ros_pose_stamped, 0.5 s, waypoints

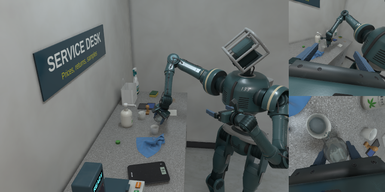R 353 -451 80, 2 -45 -89, 19 -88 45, 56. L 378 85 372, -23 -97 -10, -97 23 -4, 110. Camera 1342 832 958, -52 -76 -39, -82 58 -4
right_pose: {position: {x: 0.3534, y: -0.4514, z: 0.0796}, orientation: {x: 0.968, y: 0.094, z: -0.013, w: 0.232}}
right_gripper: {position: 0.0560}
left_pose: {position: {x: 0.3785, y: 0.0846, z: 0.3722}, orientation: {x: 0.450, y: -0.591, z: 0.426, w: 0.516}}
left_gripper: {position: 0.1100}

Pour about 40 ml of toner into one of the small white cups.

right_pose: {position: {x: 0.3558, y: -0.4499, z: 0.0851}, orientation: {x: 0.970, y: 0.089, z: 0.009, w: 0.224}}
right_gripper: {position: 0.0475}
left_pose: {position: {x: 0.3785, y: 0.0849, z: 0.3721}, orientation: {x: 0.450, y: -0.591, z: 0.426, w: 0.516}}
